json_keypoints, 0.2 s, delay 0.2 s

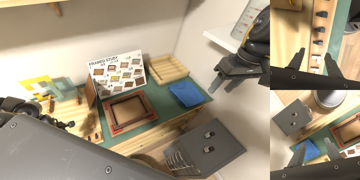R 449 -170 462, 0 0 -100, -42 91 0, 50. L 148 444 100, 0 0 -100, -83 -55 0, 53. Base. Head 20 52. Camera 120 26 768, 58 21 -79, 34 -94 0
{"right": {"points": [450.0, -169.9, 582.1, 464.2, -202.0, 462.0, 434.7, -138.0, 462.1]}, "left": {"points": [148.9, 444.4, 219.7, 118.3, 424.3, 99.9, 178.7, 464.3, 99.6]}, "base": [0.0, 0.0, 0.000], "head": [0.348, 0.907]}

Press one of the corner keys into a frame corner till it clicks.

{"right": {"points": [450.5, -170.2, 581.8, 464.7, -202.4, 461.8, 435.2, -138.3, 461.8]}, "left": {"points": [102.1, 481.7, 175.1, 74.9, 458.5, 55.0, 130.0, 505.6, 55.3]}, "head": [0.347, 0.907]}
